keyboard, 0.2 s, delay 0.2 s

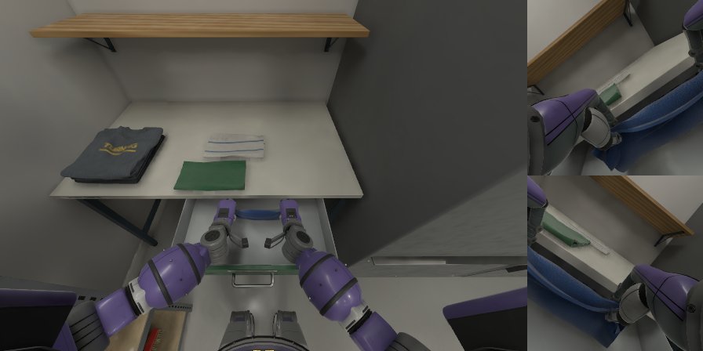R 79 640 326, 0 91 41, 0 -41 91, 8, tips 15 30 126, 21 53 126, 4 54 125, -13 48 122. L -120 641 327, 0 91 41, 0 41 -91, 6, tips 12 -36 124, 17 -57 126, 4 -56 126, -13 -50 122. Base. Head 0 52. Camera 1428, 0 78 62, 100 0 0

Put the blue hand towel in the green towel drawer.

R> f7 s9 x8 L> f7 s9 k1 x6
